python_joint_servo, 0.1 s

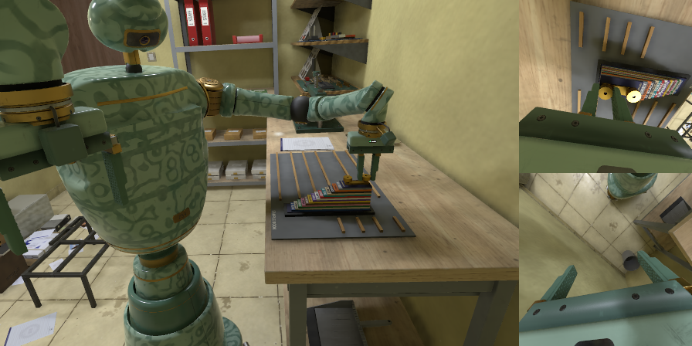R joints 134 68 -100 113 163 -135 98, 386 -334 283, 0 0 -100, 0 100 0, 110. L joints 79 43 -59 79 123 -134 -161, 557 323 115, -1 1 -100, -87 -48 0, 24. Torso joints 336. Base. Camera 753 -461 463, -53 75 -40, 82 56 -5
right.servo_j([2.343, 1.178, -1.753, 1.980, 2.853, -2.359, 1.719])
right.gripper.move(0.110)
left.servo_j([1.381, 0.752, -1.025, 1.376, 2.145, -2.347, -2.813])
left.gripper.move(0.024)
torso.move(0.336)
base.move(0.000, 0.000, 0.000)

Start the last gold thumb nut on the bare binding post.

right.servo_j([2.343, 1.177, -1.753, 1.980, 2.854, -2.359, 1.720])
left.servo_j([1.391, 0.756, -1.047, 1.372, 2.148, -2.329, -2.722])
left.gripper.move(0.015)
